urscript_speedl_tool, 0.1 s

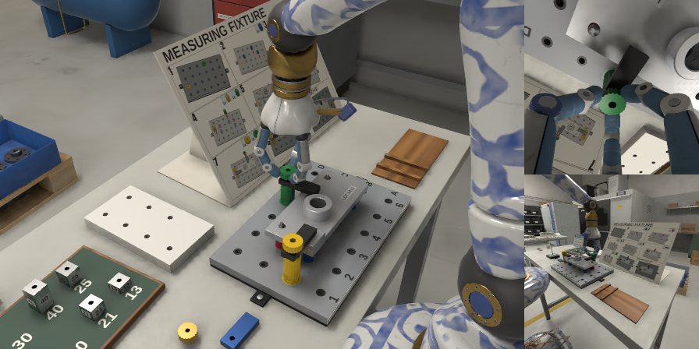R 41 503 690, 0 100 0, -55 -1 -84, 22, tips 0 -18 146, 17 10 146, -16 10 146. Base. Camera 593, 0 60 80, 100 1 0

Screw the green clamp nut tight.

speedl(in_tool([0.001, -0.001, -0.007, 0.01, -0.01, 1.96]), a=5)
rq_move(242)
set_thumb([0.000, 0.000, 0.000])
set_index([0.001, 0.006, 0.012])
set_middle([0.000, 0.000, 0.000])
set_base([0.000, 0.000, 0.00])
